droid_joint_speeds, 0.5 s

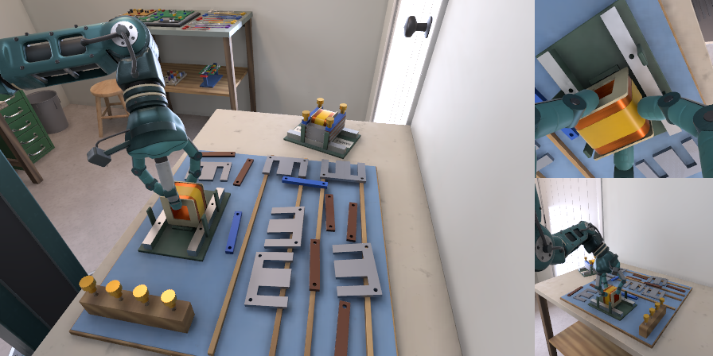R joints -27 -1 95 -43 -88 -96, 389 67 87, 5 -4 -100, -54 84 -6, 42, tips 0 -33 152, 19 11 150, -29 17 152. Torso joints 837. Base. Camera 665 -288 455, -21 74 -64, 97 25 -3

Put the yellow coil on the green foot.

[0.06, -0.02, 0.02, 0.06, 0.06, -0.02, 0.81, 0.000, 0.000, 0.000, 0.003, 0.000, 0.002, 0.000, -0.002, 0.000, 0.000, 0.000, 0.000, 0.000]
